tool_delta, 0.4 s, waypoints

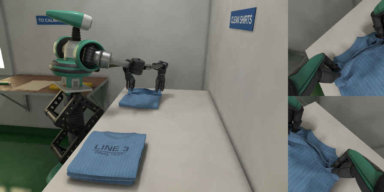R 105 536 1689, -14 90 -41, 1 42 91, 0, tips 16 39 126, 22 52 126, 4 50 126, -12 47 122, -28 49 109. L -99 536 1725, 0 90 -43, -27 -41 -87, 0, tips 17 -41 125, 21 -55 127, 6 -50 125, -12 -47 121, -28 -49 109. Base. Camera 589, 0 32 95, 100 0 0

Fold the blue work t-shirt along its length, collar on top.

R501496508502500500500t503540480i497478490m501488494r500501500l501500500 L500504509498500500500t503463480i498525489m499510494r500500500l500499500 B500500500
